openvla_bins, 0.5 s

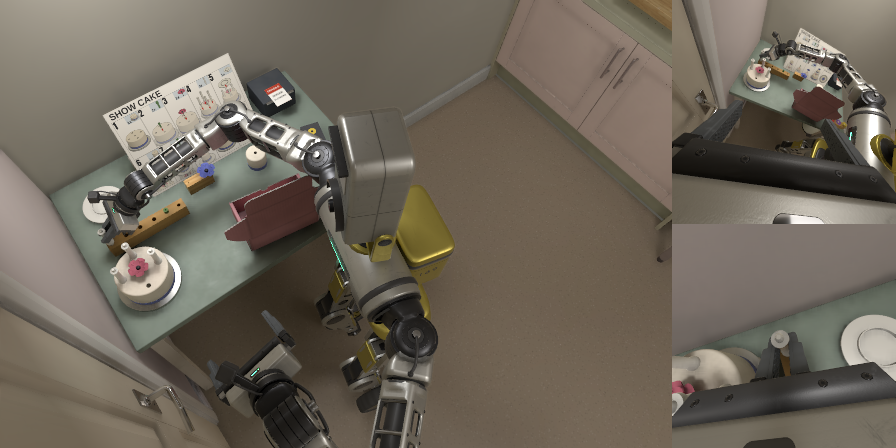R -625 32 1393, -63 63 46, -49 -78 39, 14. L -159 200 865, -47 -35 81, 73 -67 14, 110. Base. Camera 1360, 2 -45 -89

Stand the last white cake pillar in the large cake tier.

135 110 76 129 123 117 23 128 128 128 128 128 128 255 128 128 128
